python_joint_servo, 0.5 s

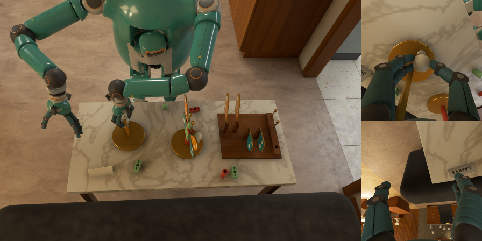R joints 51 69 -38 112 59 -83 -35, 509 -320 152, 41 -7 -91, 11 99 -3, 126, tips 0 -75 146, 12 74 147, -12 74 147. L joints 88 16 -77 84 80 -85 51, 398 -88 80, 0 0 -100, -82 57 0, 29, tips 0 24 146, 12 -22 146, -12 -22 146. Torso joints 481. Base. Camera 1024 142 1193, -50 2 -86, -7 100 6
right.servo_j([0.886, 1.208, -0.670, 1.958, 1.024, -1.455, -0.615])
right.gripper.move(0.126)
right.move_thumb(0.000, -0.075, 0.146)
right.move_index(0.012, 0.074, 0.147)
right.move_middle(-0.012, 0.074, 0.147)
left.servo_j([1.535, 0.276, -1.353, 1.459, 1.393, -1.476, 0.885])
left.gripper.move(0.029)
left.move_thumb(0.000, 0.024, 0.146)
left.move_index(0.012, -0.022, 0.146)
left.move_middle(-0.012, -0.022, 0.146)
torso.move(0.481)
base.move(0.000, 0.000, 0.000)

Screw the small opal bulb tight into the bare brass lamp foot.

right.servo_j([0.886, 1.209, -0.669, 1.958, 1.024, -1.455, -0.615])
left.servo_j([1.571, 0.282, -1.399, 1.460, 1.429, -1.435, -0.070])
left.gripper.move(0.011)
left.move_thumb(0.000, 0.011, 0.142)
left.move_index(0.012, -0.014, 0.144)
left.move_middle(-0.012, -0.014, 0.145)
